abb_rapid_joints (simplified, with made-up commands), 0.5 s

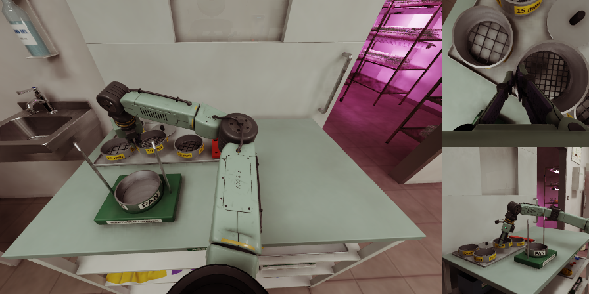R joints 16 101 -81 90 86 -83 -135, 768 323 79, 31 20 -93, 52 -85 0, 7. Torso joints 610. Base. Head -3 40. Camera 241 -4 489, 76 -4 -64, -5 -100 0
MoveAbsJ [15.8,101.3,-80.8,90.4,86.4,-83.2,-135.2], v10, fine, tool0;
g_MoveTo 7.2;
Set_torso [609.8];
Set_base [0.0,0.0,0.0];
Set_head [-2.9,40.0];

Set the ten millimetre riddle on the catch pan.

MoveAbsJ [23.2,105.3,-71.8,104.0,94.8,-87.4,-137.1], v300, fine, tool0;
g_MoveTo 0.1;
Set_base [-0.1,0.1,0.0];
Set_head [-3.0,40.0];
